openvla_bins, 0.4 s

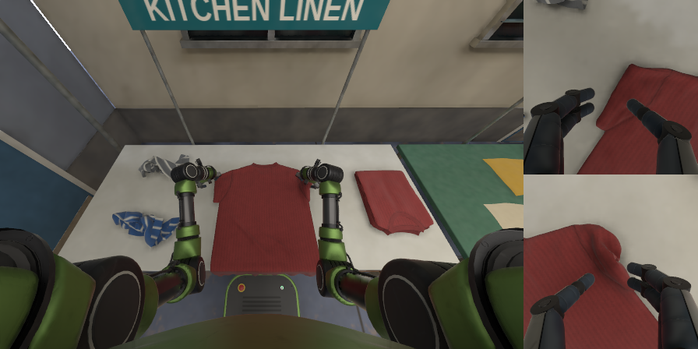R 233 37 889, 17 30 94, 86 42 -29, 45, tips 0 -32 145, 12 31 146, -12 30 146. L -266 35 890, -17 30 94, 87 -40 28, 45, tips 0 31 145, 12 -31 146, -12 -31 146. Base. Head 0 55. Camera 1632, 0 -57 -82

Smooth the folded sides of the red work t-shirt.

133 108 139 132 111 103 91 128 128 128 128 128 128 128 128 128 127 114 135 130 144 151 91 128 128 128 128 128 128 128 128 128 128 128 128 128 128
